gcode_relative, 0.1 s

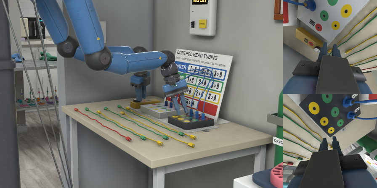R 553 -221 80, 19 -28 -94, 88 -37 29, 20. L 551 114 78, 18 25 -95, -89 -38 -26, 20. Base. Camera -380 -1514 466, 49 85 -20, 87 -50 1

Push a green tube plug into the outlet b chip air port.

T1 G91 G1 X-5.2 Y-1.6 Z-1.5 A-3.0 B1.8 C1.8 S19.5
T2 G91 G1 X-5.2 Y8.5 Z-0.5 A2.8 B2.0 C-2.0 S20.2
